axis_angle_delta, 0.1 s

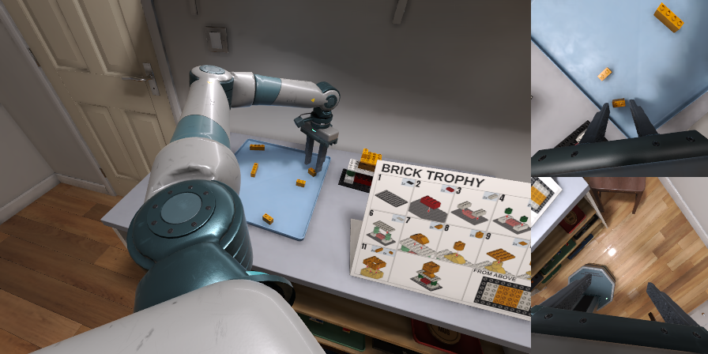R 441 -279 246, 0 0 -100, 0 -100 0, 128. L 510 650 49, -1 0 -100, -21 98 0, 46. Base. Head 68 41. Camera 86 79 592, 28 70 -66, 93 -38 0

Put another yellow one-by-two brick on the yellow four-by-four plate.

right position: 0.0 0.0 0.0; rotation: 0.68 -0.73 0.05 0.1
left position: 0.0 -0.1 -0.3
base: 0.0 0.0 0.0
